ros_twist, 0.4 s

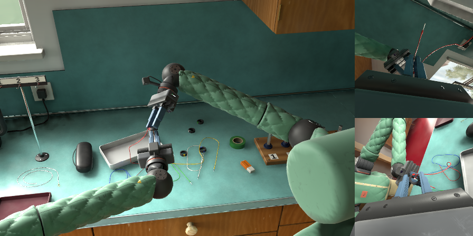R 767 189 201, -69 56 -47, 72 42 -56, 28. L 761 188 163, 98 -17 12, 19 97 -13, 6. Camera -200 372 889, 80 -22 -56, -28 -96 -2

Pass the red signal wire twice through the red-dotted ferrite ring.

right_twist: {linear: {x: 0.000, y: 0.001, z: 0.000}, angular: {x: 0.00, y: 0.00, z: 0.00}}
right_gripper: {position: 0.018}
left_twist: {linear: {x: -0.008, y: 0.007, z: -0.004}, angular: {x: -0.04, y: 0.06, z: -0.02}}
left_gripper: {position: 0.000}
